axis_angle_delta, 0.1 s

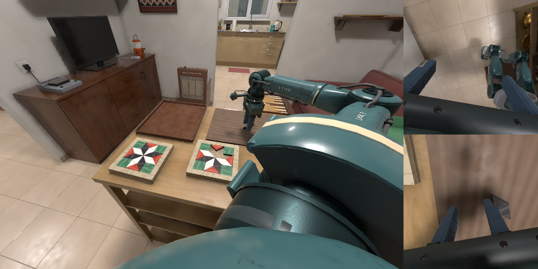R 272 -621 67, 1 1 -100, 66 -75 0, 43. L 262 402 379, 0 0 -100, 0 -100 0, 110. Base. Head -50 40. Camera 84 -65 468, 49 -59 -64, -77 -64 0

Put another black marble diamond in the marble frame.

right position: 0.5 -4.5 -1.1; rotation: -0.23 0.02 0.97 3.1
left position: 0.0 0.0 0.0
base: 0.0 0.0 0.0
